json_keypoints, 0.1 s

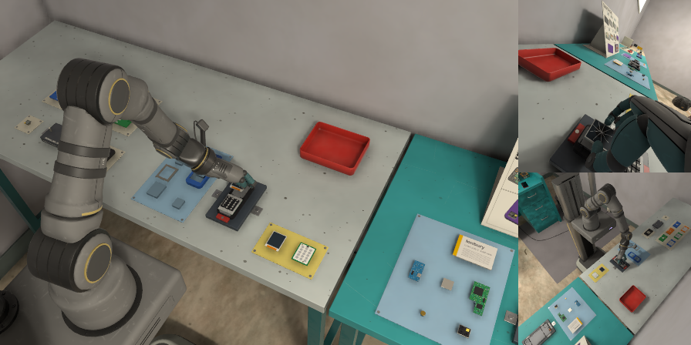R 468 -50 46, 35 -2 -94, -1 -100 2, 18, tips 14 18 91, 14 59 92, 5 37 53. Base. Camera -122 -498 962, 53 36 -77, 49 -87 -7
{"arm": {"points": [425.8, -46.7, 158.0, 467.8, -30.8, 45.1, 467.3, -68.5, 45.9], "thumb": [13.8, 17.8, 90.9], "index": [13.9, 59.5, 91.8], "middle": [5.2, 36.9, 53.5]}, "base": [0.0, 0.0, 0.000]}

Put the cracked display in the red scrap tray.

{"arm": {"points": [439.5, -55.0, 160.7, 481.3, -45.9, 48.0, 481.4, -68.6, 48.6], "thumb": [13.9, 23.6, 88.9], "index": [15.0, 51.4, 88.9], "middle": [5.2, 36.9, 53.3]}, "base": [0.1, 0.0, 0.000]}
